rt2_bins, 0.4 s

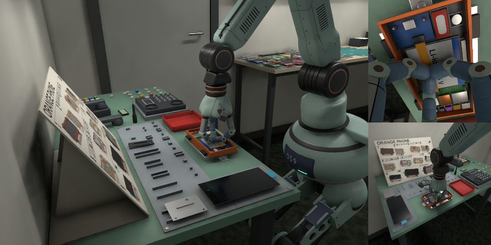R 384 12 20, 1 0 -100, 71 -70 1, 0, tips 0 -7 132, 7 3 133, -6 3 132. Base. Camera 739 673 394, -34 -86 -38, -92 38 -4

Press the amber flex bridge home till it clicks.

0 133 125 149 127 128 142 233 128 120 129 136 133 130 119 134 130 128 128 128
